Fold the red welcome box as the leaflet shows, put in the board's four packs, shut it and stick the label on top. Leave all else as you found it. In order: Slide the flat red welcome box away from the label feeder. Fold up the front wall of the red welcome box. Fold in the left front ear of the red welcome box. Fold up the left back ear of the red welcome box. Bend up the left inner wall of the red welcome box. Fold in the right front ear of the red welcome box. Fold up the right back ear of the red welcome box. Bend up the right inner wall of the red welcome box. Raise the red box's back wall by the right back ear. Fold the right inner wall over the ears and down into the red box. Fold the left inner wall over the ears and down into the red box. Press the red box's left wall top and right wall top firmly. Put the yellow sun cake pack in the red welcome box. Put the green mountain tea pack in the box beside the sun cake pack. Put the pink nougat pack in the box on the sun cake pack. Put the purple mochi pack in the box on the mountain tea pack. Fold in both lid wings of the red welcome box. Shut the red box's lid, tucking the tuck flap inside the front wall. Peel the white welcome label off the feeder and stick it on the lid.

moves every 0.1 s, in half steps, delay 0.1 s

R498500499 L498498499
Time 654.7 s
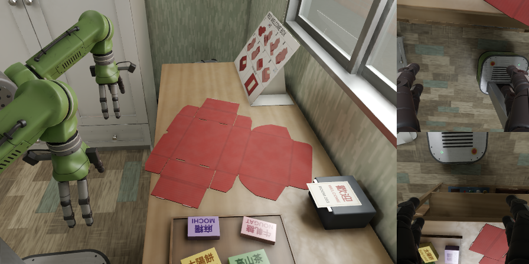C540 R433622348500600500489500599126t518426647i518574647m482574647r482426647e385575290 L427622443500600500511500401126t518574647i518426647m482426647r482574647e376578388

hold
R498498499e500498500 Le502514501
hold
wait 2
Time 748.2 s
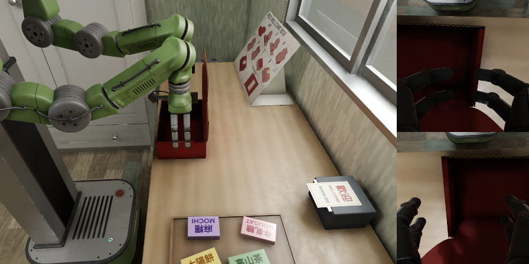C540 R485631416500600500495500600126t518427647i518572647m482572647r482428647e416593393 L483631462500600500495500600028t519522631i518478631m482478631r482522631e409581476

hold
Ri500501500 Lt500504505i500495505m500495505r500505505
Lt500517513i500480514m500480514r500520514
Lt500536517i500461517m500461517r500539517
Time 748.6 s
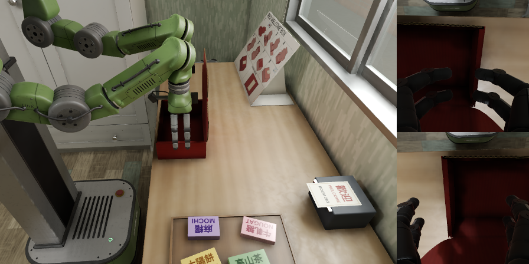C540 R485631416500600500495500600126t518426646i518574646m482574647r482427646e416593393 L483631462500600500495500600033t519525633i518476633m482476633r482524633e409581476

Lt500545511i500456511m500456511r500544511
Li500470504m500470504r500530504
Lt500519498i500482498m500482498r500518498
hold
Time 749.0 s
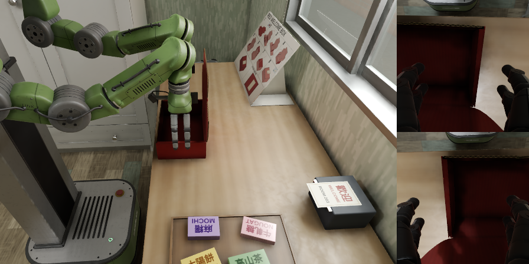C540 R485631416500600500495500600126t518426646i518574646m482574647r482426646e416593393 L483631462500600500495500600123t519570648i518431648m482432648r482569648e409581476

Li500496499r500504499
R499498496t500503500i500497500m500498500r500503500 L499498502500502500500t500496500i500501500m500501500r500498500
R498496472500498500500t500509500i500491500m500492500r500508500 L497494523501518498500t500489500i500508500m500508500r500492500
R497492441500496500500t500513500i500488500m500488500r500512500 L495488548503536493500t500486500i500512500m500512500r500488500
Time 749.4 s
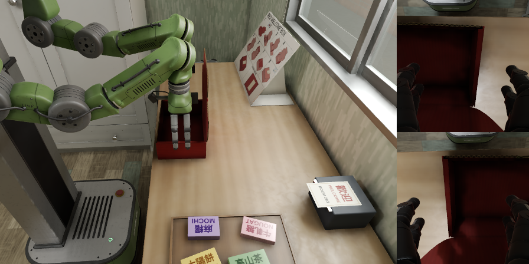C540 R485631415500600500495500600126t518427646i518572647m482573647r482428647e416593393 L483631463500600500498500600126t519572647i518427647m482428647r482572647e409581476

R495490427500494500500t500511500i500488500m500489500r500512500 L493486559504544493500t500489500i500511500m500511500r500489500
R496490423500494500500t500508500i500488500m500489500r500512500 L494484561504546493500t500493500i500511500m500511500r500489500
R497490425498494500500t500506500i500488500m500489500r500512500 L494484561504546493500t500495500i500511500m500511500r500489500
R497492425498494500500t500505500i500488500m500489500r500512500 L494486561504546493500t500496500i500511500m500511500r500489500
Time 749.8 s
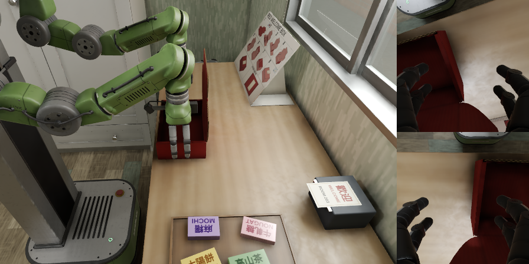C540 R485629401500600501491499600103t518440647i518559647m482560647r482441647e413592387 L483628474505600501527497596103t519559647i518440647m482440647r482560647e405584479

R497492425500494500500t500505500i500495500m500489500r500505500 L494486561505546495500t500495500i500511500m500511500r500489500
R497490427500492500500t500506500i500495500m500496500r500505500 L494486561505546495500t500494500i500511500m500511500r500489500
R499492426498492500500t500508500i500496500m500496500r500503500 L496484561504546493500t500492500i500511500m500511500r500489500
R499496424498492500500t500499500i500495500m500497500r500505500 L496484561504546493500t500492500i500511500m500511500r500488500e499520515
